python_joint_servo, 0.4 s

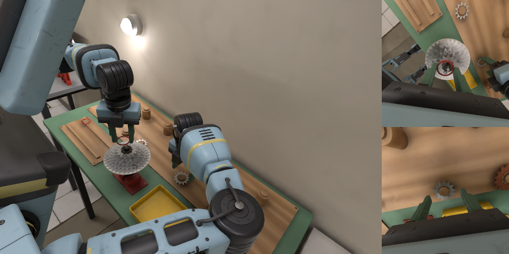R joints 113 31 -91 95 -93 88 -116, 522 -135 54, 0 0 -100, 1 -100 0, 71. L joints 126 16 -82 109 103 -97 140, 390 10 188, 0 0 -100, 72 -70 0, 41. Torso joints 415. Base. Camera 139 -455 652, 61 49 -62, 69 -72 10
right.servo_j([1.970, 0.541, -1.585, 1.663, -1.622, 1.537, -2.024])
right.gripper.move(0.071)
left.servo_j([2.191, 0.283, -1.425, 1.902, 1.791, -1.695, 2.444])
left.gripper.move(0.041)
torso.move(0.415)
base.move(0.000, 0.000, 0.000)

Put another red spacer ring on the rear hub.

right.servo_j([1.970, 0.542, -1.584, 1.664, -1.622, 1.536, -2.024])
left.servo_j([2.167, 0.248, -1.449, 1.890, 1.747, -1.671, 2.443])
left.gripper.move(0.029)
